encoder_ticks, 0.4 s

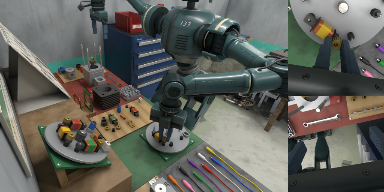R joints -14 121 29 117 -58 87 -143, 356 -322 260, 0 0 -100, 0 -100 0, 110. L joints 90 63 -100 105 -92 81 69, 441 312 59, 0 -1 -100, -46 89 -1, 17. Torso joints 351. Base. Camera 805 614 525, -54 -64 -54, -78 62 5
1886,3420,2375,3378,1384,3034,427,110,3075,2766,914,3241,1000,2965,2839,17,351,0,0,2048

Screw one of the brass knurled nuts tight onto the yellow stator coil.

1885,3421,2374,3378,1383,3033,427,110,3075,2767,908,3242,997,2957,2249,0,351,0,0,2048
